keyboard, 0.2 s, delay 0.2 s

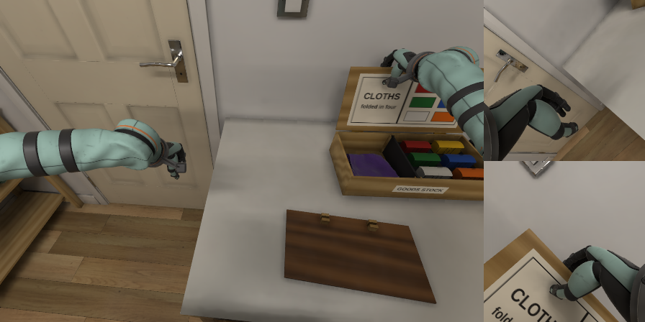R 406 306 621, 3 84 54, 5 -54 84, 26, tips 13 20 105, 18 59 106, 3 59 106. L -171 443 385, 0 100 0, -10 0 -99, 22, tips 13 -22 104, 18 -57 105, 3 -56 105. Base. Head 5 38. Camera 566, -1 73 68, 100 1 0

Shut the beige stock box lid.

R> r1 s3 x6 thumb 0 6 -1 index 0 -4 -1 middle 0 -2 -1
